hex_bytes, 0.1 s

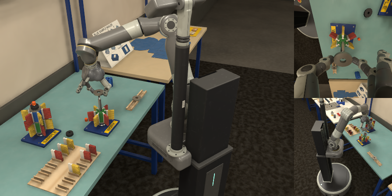R -260 756 1339, 7 96 25, -93 -3 37, 52, tips 0 -39 175, 30 108 170, 0 36 178, -30 108 170. Base. Camera 986, 0 51 86, 100 1 0

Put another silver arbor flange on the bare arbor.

8227F487C800800800C1B800800800800800800800800800800800800800800800
